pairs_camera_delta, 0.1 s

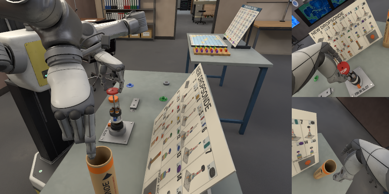R -115 80 360, 2 85 52, 32 49 -81, 48, tips 11 7 134, 16 95 135, 7 47 80, -11 43 71. L -128 -33 702, 1 92 40, -97 -9 23, 32, tips 12 -13 134, 17 -75 136, 7 -47 71, -11 -45 64. Base. Camera 566, -1 -86 -52

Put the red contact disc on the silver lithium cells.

R: position x=+0 y=+0 z=+0 rotation rx=-0.1 ry=+0.0 rz=+0.0 grip=-1 thumb thumb_x=+0 thumb_y=+0 thumb_z=+0 index index_x=+0 index_y=+0 index_z=+0 middle middle_x=-1 middle_y=+0 middle_z=+0 ring ring_x=+0 ring_y=+0 ring_z=+0 | L: position x=+0 y=+3 z=+2 rotation rx=+0.0 ry=+0.0 rz=+0.0 grip=-15 thumb thumb_x=+0 thumb_y=-8 thumb_z=+0 index index_x=+1 index_y=+7 index_z=-1 middle middle_x=+0 middle_y=+0 middle_z=+0 ring ring_x=+0 ring_y=+1 ring_z=+1
